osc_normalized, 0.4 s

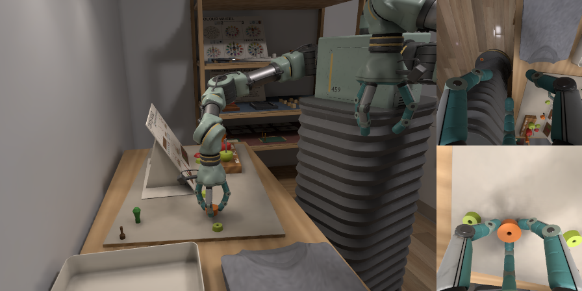R 559 -93 839, 0 0 -100, -60 -80 0, 35, tips 0 -25 146, 22 13 146, -22 13 147. L 347 262 1141, 0 0 -100, 98 17 0, 66, tips 0 41 146, 36 -21 146, -35 -20 146. Base. Camera 948 644 1306, -47 -83 -30, -87 50 -3

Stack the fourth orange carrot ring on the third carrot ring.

[-0.021, -0.028, 0.344, 0.000, 0.000, 0.000, 0.72, 0.000, 0.000, 0.000, 0.000, 0.000, 0.000, 0.000, 0.000, 0.000, 0.000, 0.000, 0.000, 0.000, 0.000, 0.000, 0.07, 0.000, 0.000, 0.000, 0.000, 0.000, 0.000, 0.000, 0.000, 0.000, 0.000, 0.000, 0.000]
